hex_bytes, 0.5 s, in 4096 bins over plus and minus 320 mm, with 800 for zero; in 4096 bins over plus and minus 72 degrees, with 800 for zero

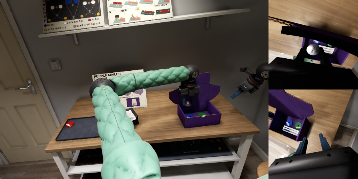R 553 505 786, -34 85 41, 82 6 57, 40. L 281 541 805, -1 100 4, 100 1 6, 41. Base. Camera 675, -5 45 89, 99 11 0

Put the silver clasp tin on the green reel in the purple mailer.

7FD8027FE800800800A2281FA779107FA8157FFB7A800801801
